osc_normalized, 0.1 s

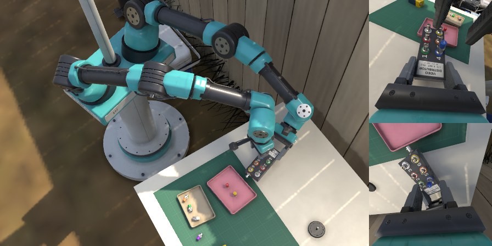R 794 24 137, 3 -2 -100, -94 35 -4, 40. L 818 74 66, 1 -91 -42, -100 0 -1, 60. Camera 1122 -541 1585, -37 29 -88, 74 67 -10

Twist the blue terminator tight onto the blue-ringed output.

[-0.048, -0.037, 0.042, -0.001, -0.044, -0.005, 0.14, 0.007, 0.031, -0.005, -0.003, -0.005, 0.043, -0.06]
